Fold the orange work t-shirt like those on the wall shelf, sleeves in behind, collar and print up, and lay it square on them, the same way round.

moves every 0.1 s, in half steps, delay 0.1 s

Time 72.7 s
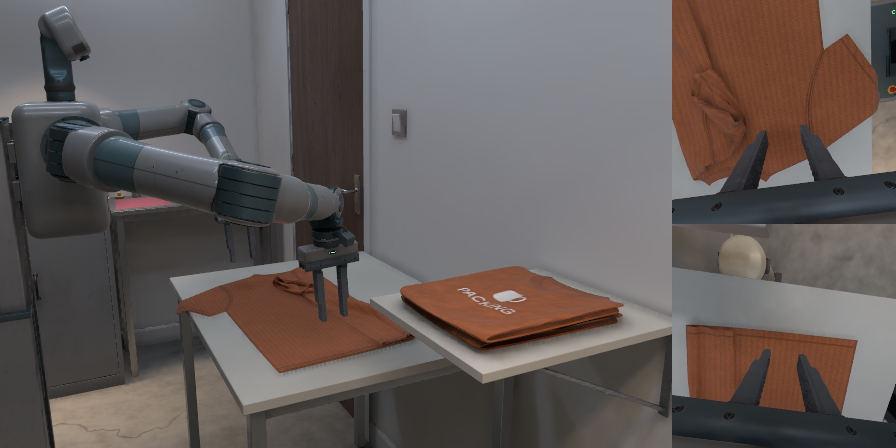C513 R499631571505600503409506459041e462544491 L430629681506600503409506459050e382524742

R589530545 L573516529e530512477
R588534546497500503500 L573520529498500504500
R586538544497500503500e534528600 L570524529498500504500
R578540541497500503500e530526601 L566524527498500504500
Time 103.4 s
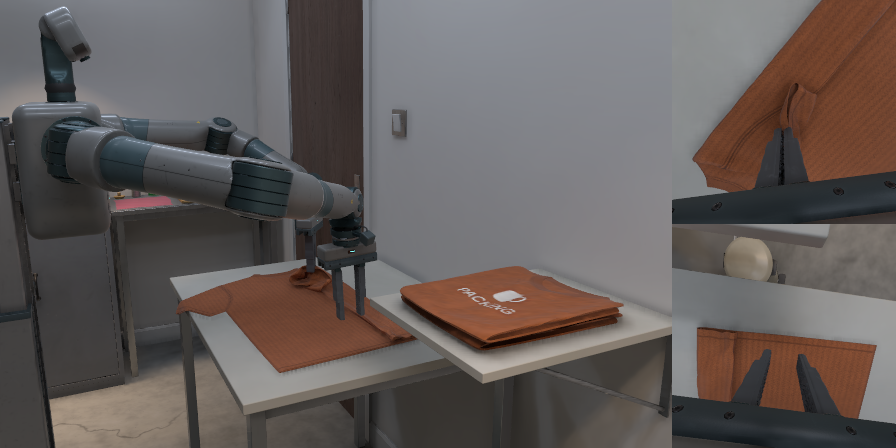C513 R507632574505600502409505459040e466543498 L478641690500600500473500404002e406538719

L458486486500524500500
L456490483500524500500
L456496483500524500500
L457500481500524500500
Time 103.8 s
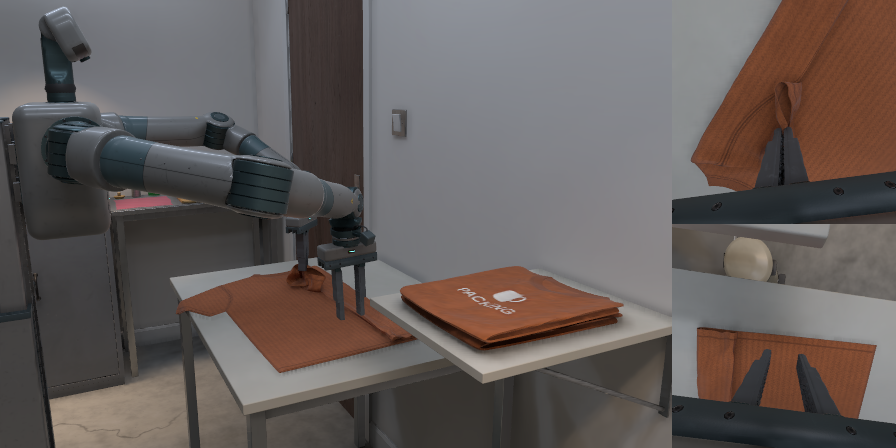C513 R507632574505600502409505459040e466542499 L472639687500600500461500408002e404534722

L457510481500524500500
L457518481498524501500
L459526483498522501500
L461530486498520501500
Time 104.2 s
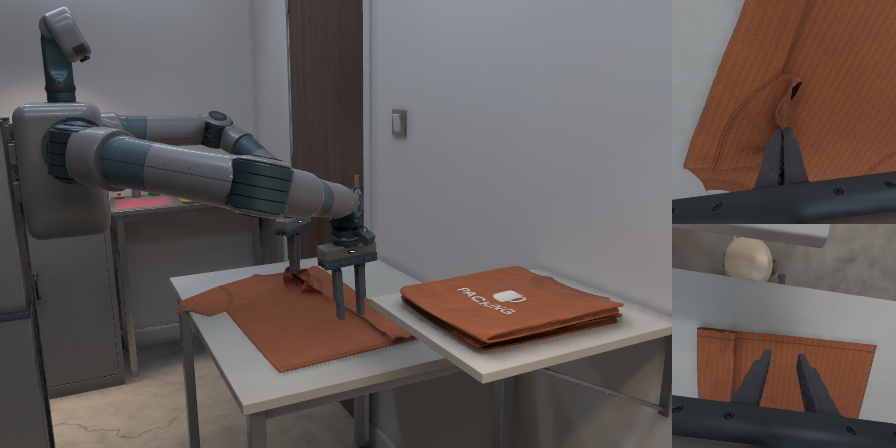C513 R507632573505600502409505459040e466542499 L466641684500600500449500414002e402533725

L470524489500514500500
L478518493500510500500
hold
hold
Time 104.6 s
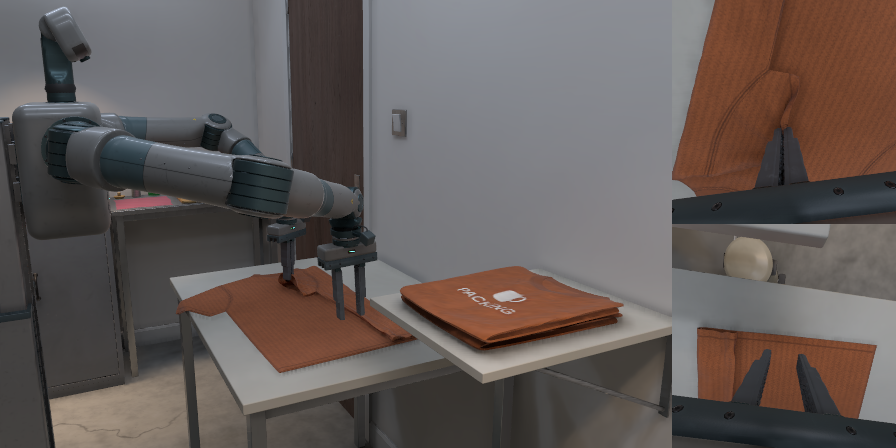C513 R507632574505600502409505459040e466542499 L461645683500600500442500418002e401535726

hold
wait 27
L497504500502502499500
L497510500
L496516498
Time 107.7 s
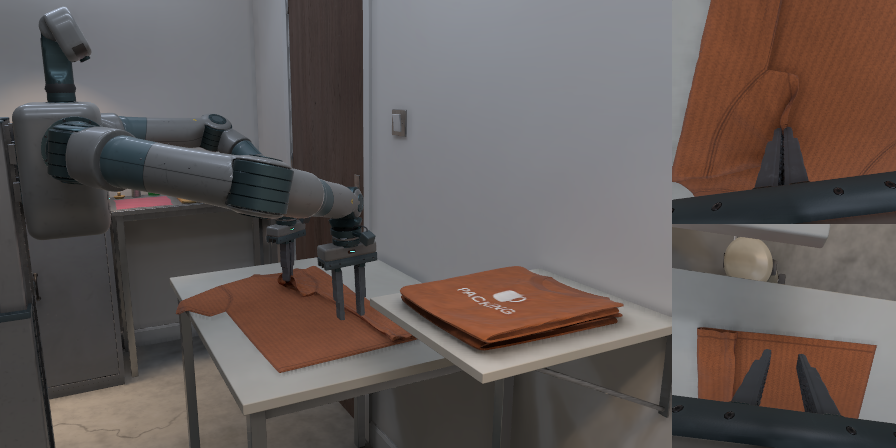C513 R507632574505600502409505459040e466542499 L461646683500600500442500419002e401535726

L497518500502500499537
hold
L496508501
hold
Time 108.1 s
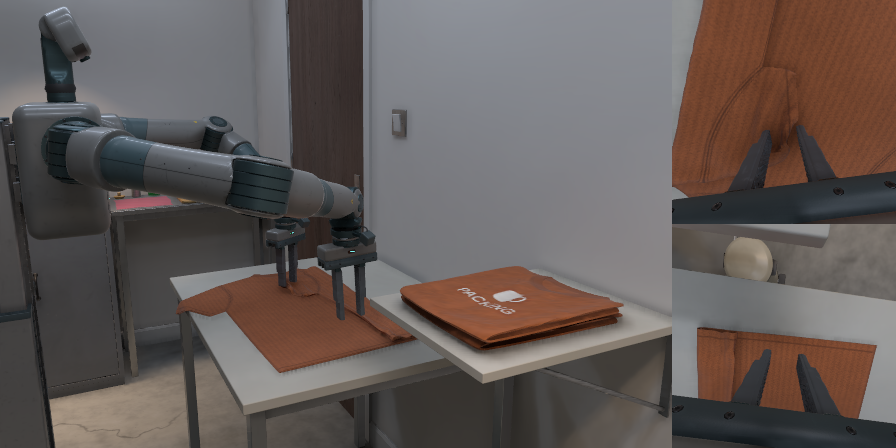C513 R507632574505600502409505459040e466542499 L461648682500600501441501419039e401537725

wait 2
L498498501
hold
L498496501
L497486500499502498500
L497472500499506498500
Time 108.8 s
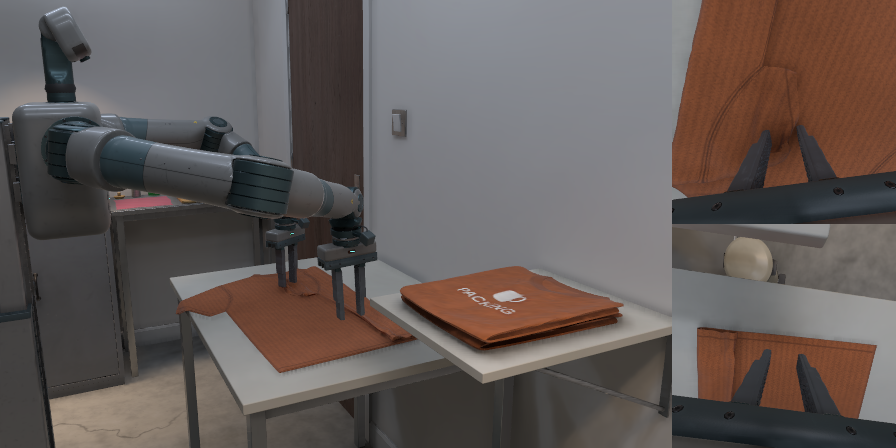C513 R507632574505600502409505459040e466542499 L461649682500600501441501419039e401537725

L496456501500508500500
L496448501500510500500
L496448498500508500500
L496452498500508500500
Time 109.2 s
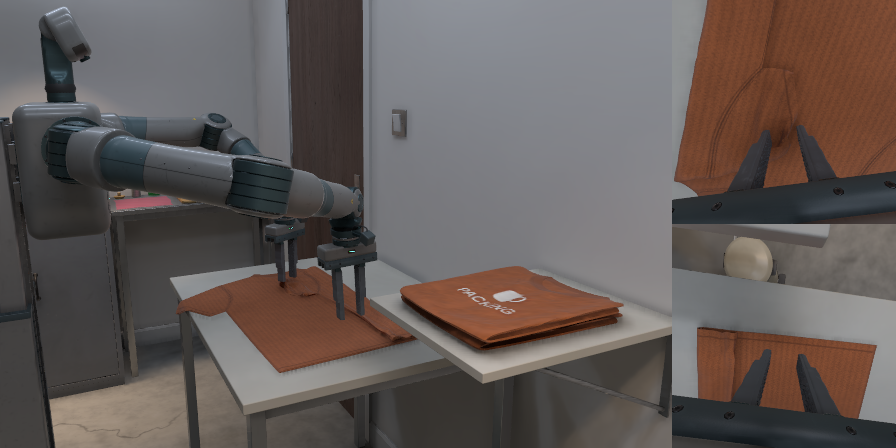C513 R507632574505600502409505459040e466542499 L461644682501600501439501421039e400534727

L497466500
hold
hold
hold
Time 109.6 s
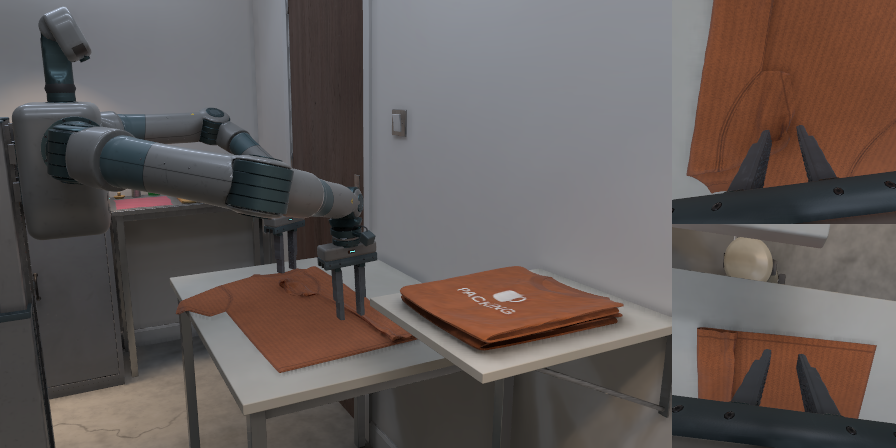C513 R507632573505600502409505459040e466542499 L461638682501600501436501423039e400530727

hold
R490498498 L487496498500502500500
R482498494 L474492491498506501503
R467500486498500501500 L450484482498510501500e488482510
R453500480e487504476 L428480472500516500505
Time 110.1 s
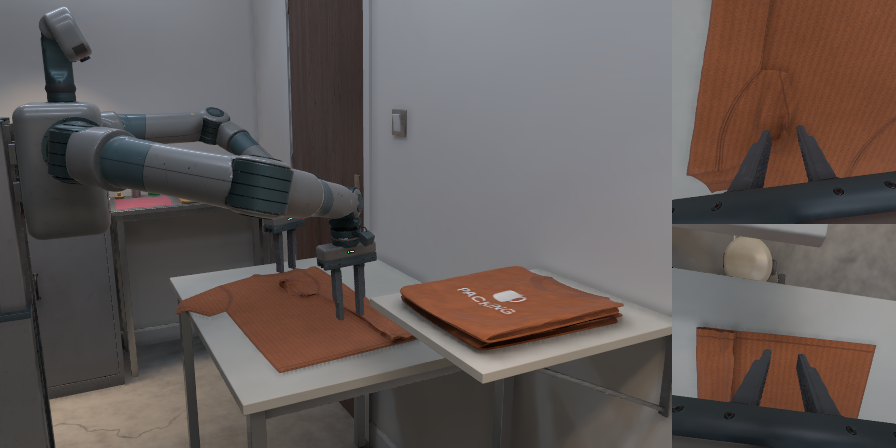C513 R506632573505600502409505459040e466542498 L460637682500600500435501424039e399530728

R441502472498500504500e484498469 L408478464500520500500
R434502470498500504500 L397478457500524500503
R431510467498500504500 L388486457498524501500
R431512470498500504500 L387492455498526501500
